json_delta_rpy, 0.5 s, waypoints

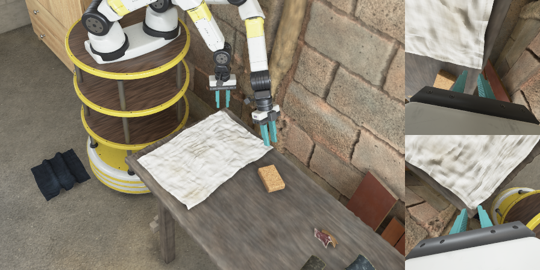R 523 172 59, 8 3 -100, -53 -84 -6, 30. L 806 203 56, 45 -4 -89, -4 100 -6, 30. Camera 1624 -769 1379, -55 42 -73, 58 82 3

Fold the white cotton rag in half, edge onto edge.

{"right": {"position": {"x": 9.1, "y": 0.5, "z": -0.6}, "rotation": {"roll": -6.7, "pitch": 0.5, "yaw": 34.2}}, "left": {"position": {"x": -2.1, "y": -6.5, "z": -0.3}, "rotation": {"roll": 1.6, "pitch": -1.0, "yaw": 0.0}}}
